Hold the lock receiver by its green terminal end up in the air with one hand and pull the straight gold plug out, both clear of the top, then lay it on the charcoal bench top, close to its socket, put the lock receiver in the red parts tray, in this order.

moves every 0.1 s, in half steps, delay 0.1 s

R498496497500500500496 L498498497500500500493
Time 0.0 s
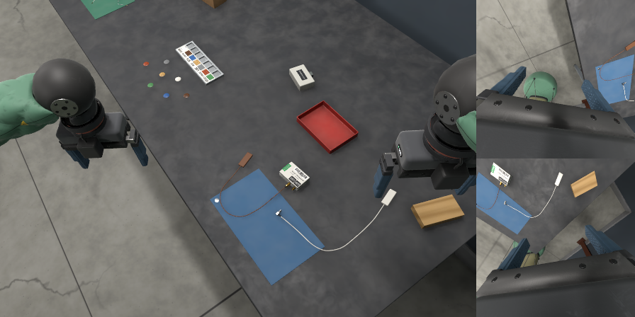C558 R556637317500600500600500500110e591584195 L424657349500600500600500500110e306627310

R489504505500496500500 L511500495505506504500e523480505
R475518520500490500491 L533506491512514511482e542450507
R460534538500484500500 L557510487522524517500e567442512
R450548550500478500494 L576516483528534522488e592458516
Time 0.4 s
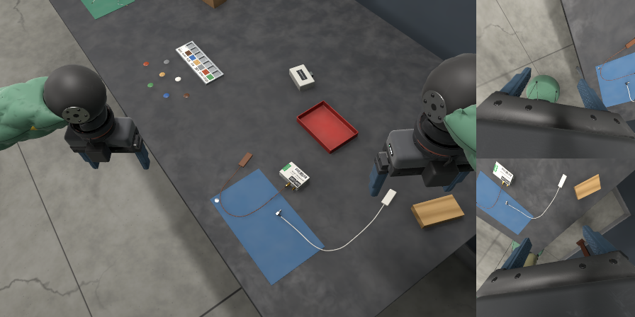C558 R553640320500600500600500505101e590582197 L428659348495600506600505494092e309622310

R442554556500474500500 L585518482532538524500
R438554558503474500494 L589518481533538526489
R437554559503474500500 L591514480534538525500
R440552557503474500494 L588514479533538523488
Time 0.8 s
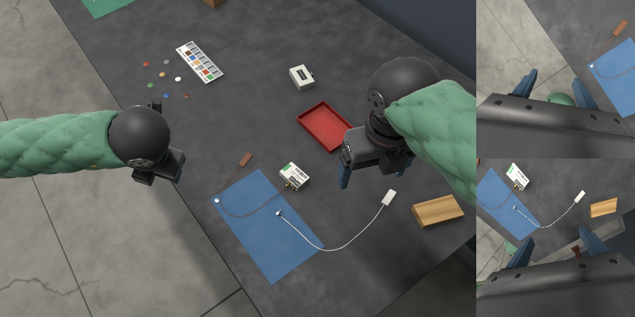C558 R542652332500600499598500522089e584576212 L446663345482594530592527471069e328613313

R438554558500474500500 L591512480534540525500
R437554559501472502494 L594514480533540526489
R437554559501474502500 L594514480533538526500
R439554560503474500494 L595514479533538526488
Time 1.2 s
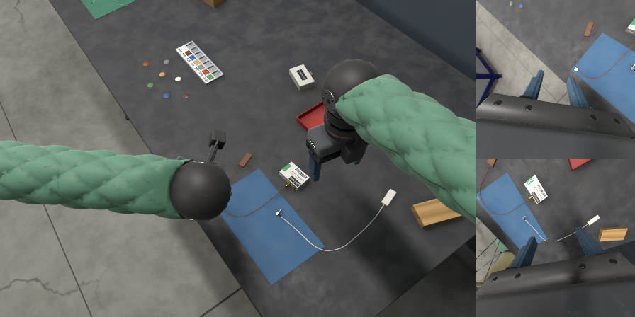C558 R530663345500600499592500540077e576573229 L465667342478580556575550457046e349605312

R437554559503474500500 L597512478534540525500
R438554558503474500496 L595512479533540523493e609486477
R443550555502476499500 L588510479531536523500e605492475
R452540546502480499500 L573508483525530519497e589496477
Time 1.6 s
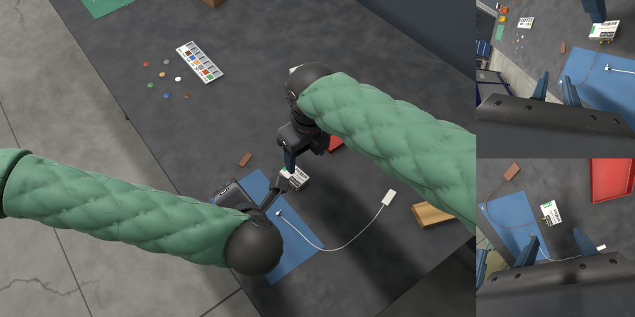C558 R518676357500600499583500556067e567574247 L486670338484560578551573454027e372598308

R463528534501484502500 L553504485519522513500e565500481
R476516522501488502500 L535502487511516509500e545506488
R485508510 L520500491506510505500e530510494
L508496497504504502500
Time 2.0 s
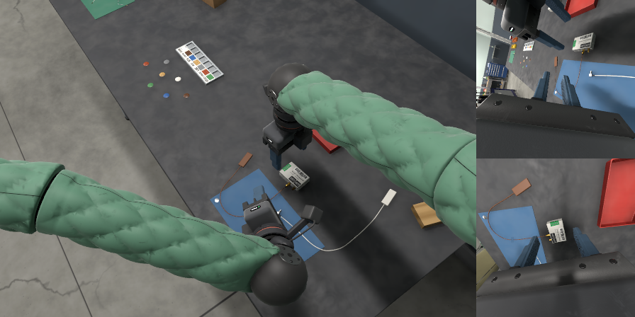C558 R511682364500600499576500565067e561576257 L497672336491549587537582457024e385596303

hold
hold
L498498497
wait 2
R498494497 L497494495
R498492497
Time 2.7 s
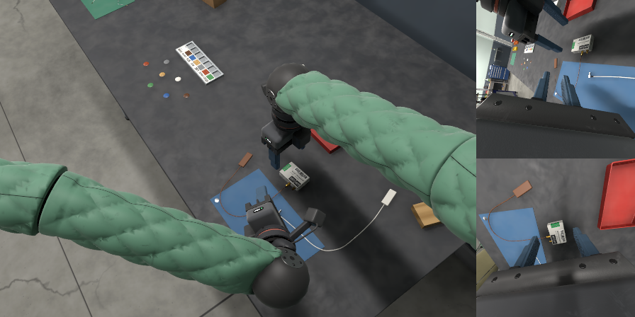C558 R511682364500600500576500565067e560577258 L497672336492548587536583458024e386595303

hold
hold
hold
R498528497500498500492
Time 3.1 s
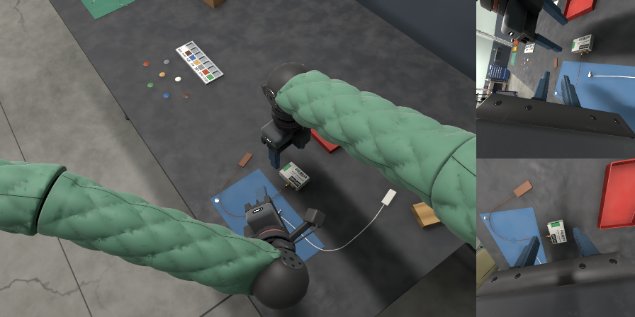C558 R511681364500600500576500565067e560576258 L497671335492548587536583458024e386595303

R498556497502498499491
R498568497
R496554498
R498540497
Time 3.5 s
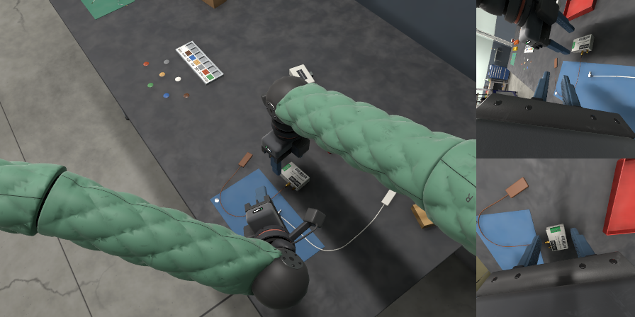C558 R511691364500600500576500565058e560580260 L497672335491548587536583458024e386595303

R498526497
R498512497
R498502497
hold
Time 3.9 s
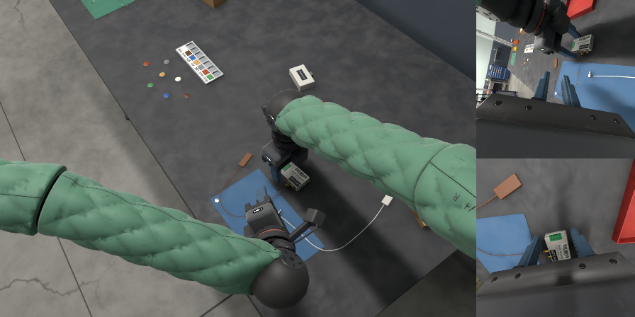C558 R511698364500600500576500565058e560582263 L497671335492548587536583458024e386595303

R499496498500500500460
R499496498500500500460
R499496498500500500460
R498496497500500500460
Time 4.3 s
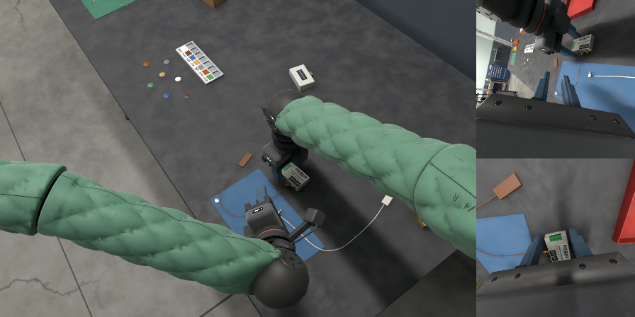C558 R511698364500600500576500565042e560582263 L497671335492548587536583458024e386595303

R498496497500500500490
R499496498500500500490
R499488498499500498490 L500496500
R499474498497500495500 L506498505
R499462496491500491500 L515498511501500502496
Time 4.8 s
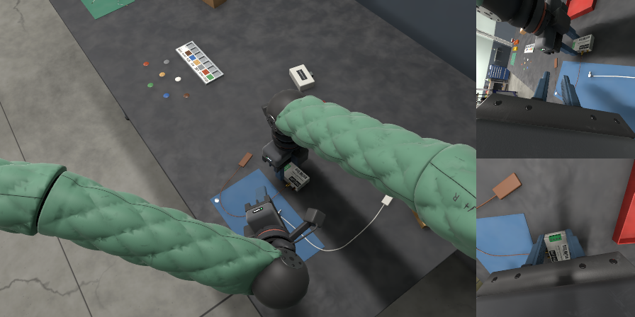C558 R511698364500600500576500565039e560582263 L497671335492548587536583458024e386595303

R499458496484500487500 L520496515
R501460494477500482500 L524496520504500502500
R499462496474500477500 L525498522
R501462494472500474500e435496558 L524498520503500500495
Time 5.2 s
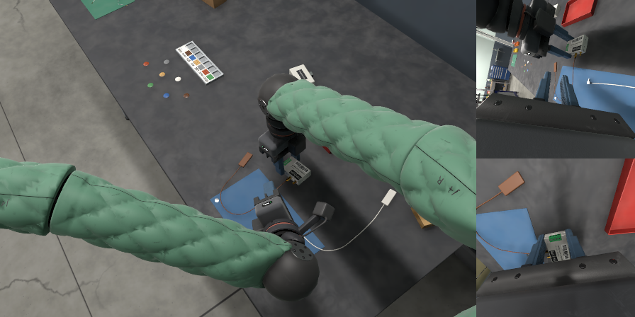C558 R511690364509599490576500565039e554577266 L501672339491547588535584459020e390596302

R501462494469500473500e444514556 L524496520503498500500
R501464494473500475500e458530554 L523496518502498503500
R501470494476500480500e472538547 L522498514
R499476496481500484500e479536539 L514496510
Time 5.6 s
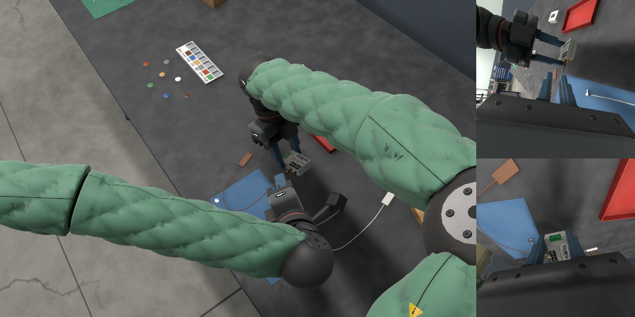C558 R512684363526592470576500565039e544576274 L507672344489546588534585460015e396598300

R498484497488500489500 L507496507
R498488497493500493500 L502496503502500499497
hold
hold
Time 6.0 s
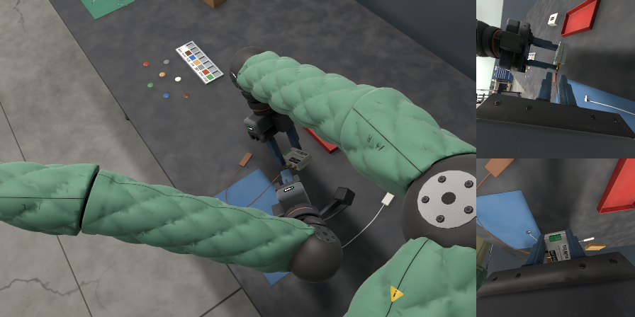C558 R512681363533586461576500565039e541579278 L509672346489545589534585461015e398598299

hold
hold
hold
hold
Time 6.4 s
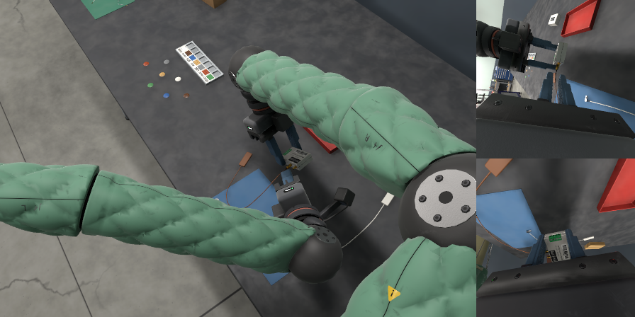C558 R512680363533586461576500565039e541579278 L509672346489545589534586461012e398598299

hold
hold
L498506514501502502500
L496514530502502503500
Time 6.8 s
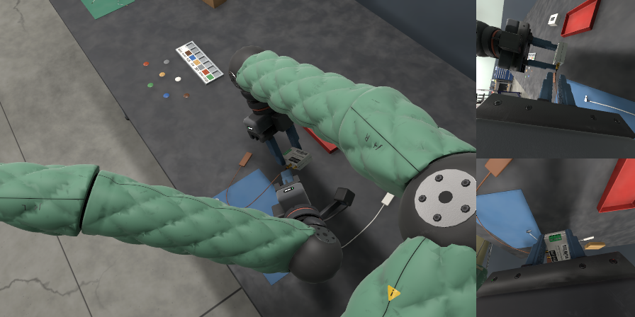C558 R512680363533586461576500565039e541579278 L509672346489545589534585461012e398598299

L495516535
L495512528e505534507
L495508521
L496504512
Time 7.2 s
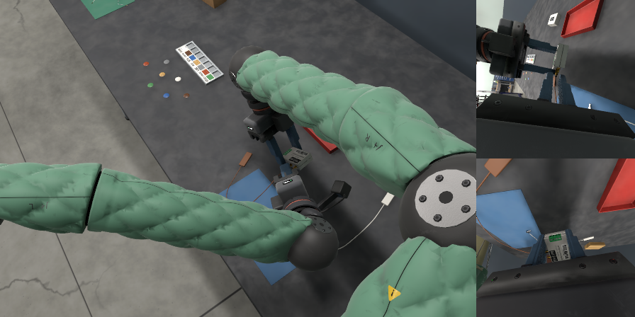C558 R512680363533586461576500565039e541579278 L509676352489544589532586461012e398601300

L497498507
hold
hold
L498498497500500500488
